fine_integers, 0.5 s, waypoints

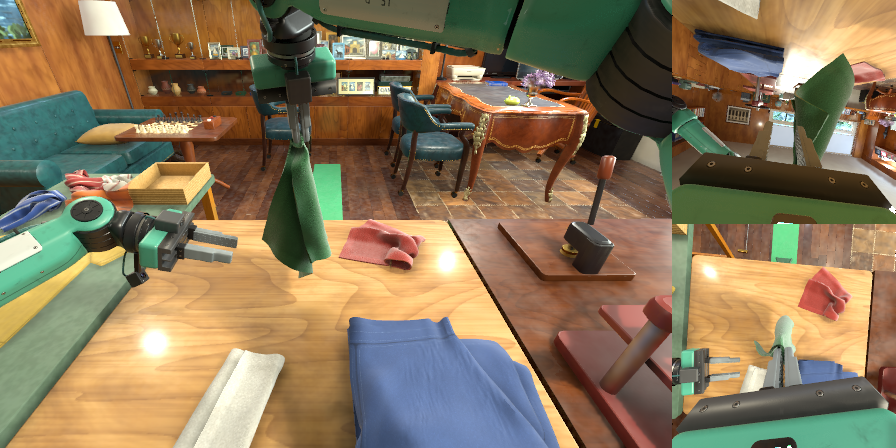R 655 60 1180, 34 -1 -94, 24 -97 9, 4. L 580 191 999, 6 -96 -27, 100 5 1, 33. Base. Head 0 32. Camera 145 2 1324, 85 0 -53, 0 -100 0
65506,5997,117960,30215,3935,5227,380,58024,19103,99866,13680,14359,-10221,3271,0,0,0,-11,5571

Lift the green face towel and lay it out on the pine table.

65484,5994,117987,30221,3887,5242,2,55849,13887,98090,10640,15450,-8407,2771,0,-1,0,-14,5575
